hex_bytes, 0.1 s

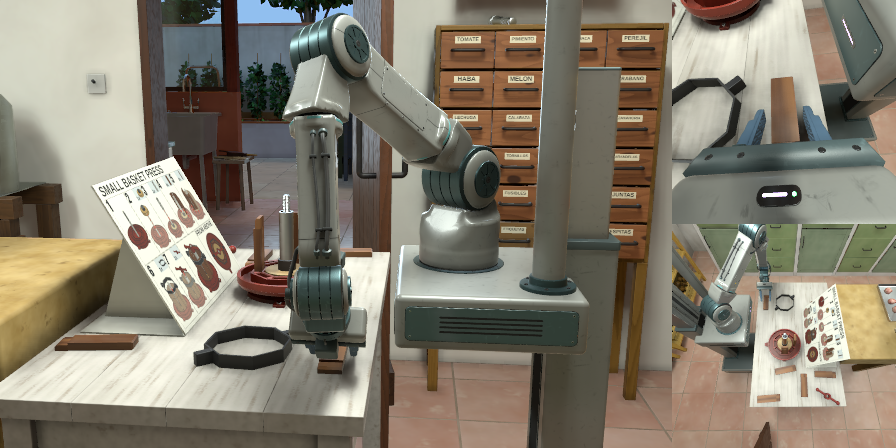R -6 433 1087, 7 65 76, 99 2 -10, 54. Base. Camera 456, 0 21 98, 100 0 0

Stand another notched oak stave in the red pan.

800800800800800800C1F800800800
